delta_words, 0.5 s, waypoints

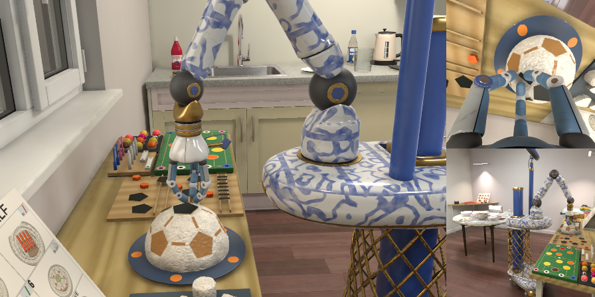R -83 422 942, 0 100 -1, -13 -1 -99, 15, tips 0 -16 147, 13 7 146, -13 8 146. Base. Camera 536, -1 31 95, 100 2 0

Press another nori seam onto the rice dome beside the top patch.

R right 5 up 17 away 16 cw 3 tipright 1 open 2t500500500i500500500m500500500 B500500500
